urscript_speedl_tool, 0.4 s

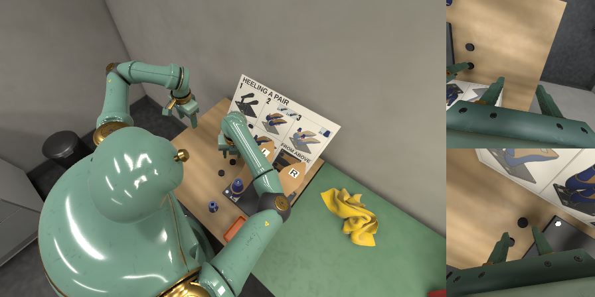R 26 750 429, -1 100 0, 100 1 1, 46. L -150 643 529, 0 100 1, -74 0 68, 66. Base. Camera 1622, -1 85 52, 100 1 0

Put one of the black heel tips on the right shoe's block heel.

speedl(in_tool([0.002, 0.002, 0.016, 0.00, 0.00, 0.00]), a=5) # right
rq_move(147) # right
speedl(in_tool([0.000, 0.000, 0.000, 0.00, 0.00, 0.00]), a=5) # left
rq_move(101) # left
set_base([0.000, 0.000, 0.000])
